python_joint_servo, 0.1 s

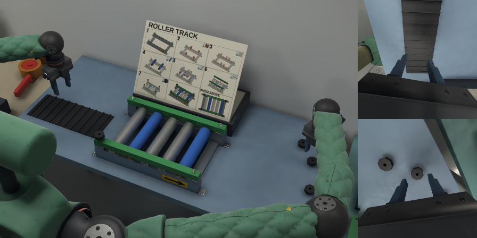R joints 108 64 -117 81 -81 80 -143, 829 -626 63, 1 0 -100, -39 -92 0, 52. L joints 104 65 -97 119 -82 92 -47, 658 337 161, 0 0 -100, 98 -19 0, 51. Torso joints 592. Base. Camera -390 -682 1322, 65 32 -69, 43 -90 -1
right.servo_j([1.879, 1.112, -2.044, 1.412, -1.411, 1.388, -2.490])
right.gripper.move(0.052)
left.servo_j([1.812, 1.141, -1.687, 2.082, -1.439, 1.604, -0.827])
left.gripper.move(0.051)
torso.move(0.592)
base.move(0.000, 0.000, 0.000)

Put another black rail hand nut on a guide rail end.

right.servo_j([1.872, 1.110, -2.044, 1.409, -1.412, 1.381, -2.491])
